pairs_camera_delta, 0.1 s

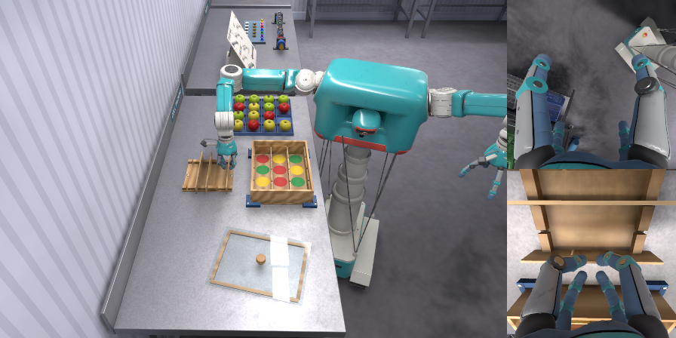R -105 -18 1516, 1 76 65, 72 -46 52, 22, tips 0 -17 123, 18 0 123, 0 18 123, -18 0 124. L 703 33 1113, 0 75 67, -94 -23 25, 126, tips 0 73 123, 73 0 123, 0 -73 123, -73 0 123. Base. Camera 1067, 0 -74 -67

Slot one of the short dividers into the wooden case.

R: position x=+0 y=+15 z=+12 rotation rx=+0.2 ry=+0.3 rz=+0.2 grip=+1 thumb thumb_x=+0 thumb_y=-1 thumb_z=+0 index index_x=+0 index_y=+0 index_z=+0 middle middle_x=+0 middle_y=+0 middle_z=+0 ring ring_x=+0 ring_y=+0 ring_z=+0 | L: position x=+0 y=+0 z=+0 | base forward=+0 left=+0 turn_left=+0.0
